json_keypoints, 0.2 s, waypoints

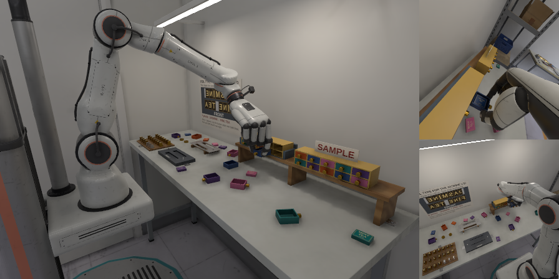R 567 -201 117, 9 -2 -100, -6 -100 1, 19, tips 21 40 176, 22 96 178, 9 64 89, -15 60 80, -31 59 73. Base. Camera -42 -792 405, 53 80 -28, 82 -57 -4
{"arm": {"points": [556.6, -199.1, 236.6, 568.4, -181.9, 116.8, 566.3, -220.8, 117.4], "thumb": [21.3, 39.8, 176.2], "index": [21.9, 95.7, 177.9], "middle": [9.1, 64.3, 89.1], "ring": [-14.5, 60.2, 79.8], "little": [-31.3, 59.5, 72.5]}, "base": [0.0, 0.0, 0.000]}

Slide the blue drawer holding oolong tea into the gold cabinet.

{"arm": {"points": [564.2, -199.8, 236.9, 576.2, -190.1, 117.3, 574.8, -213.9, 117.6], "thumb": [23.0, 56.3, 171.8], "index": [24.0, 78.7, 173.8], "middle": [9.2, 64.3, 89.0], "ring": [-14.8, 60.6, 79.4], "little": [-30.7, 59.4, 72.5]}}
